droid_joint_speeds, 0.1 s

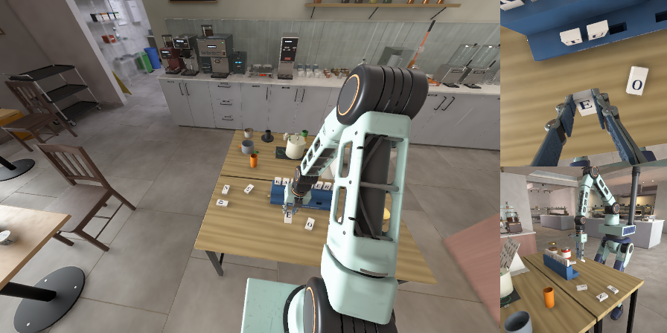R joints 5 41 6 124 -7 12 5, 439 11 101, 7 4 -100, 2 -100 -4, 31. Torso joints 379. Base. Camera 1 145 821, 70 9 -71, 13 -99 0

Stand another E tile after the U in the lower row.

[0.27, -0.12, 0.00, 0.25, -0.04, -0.84, -0.11, 0.85, 0.000, 0.000, 0.000, 0.00]
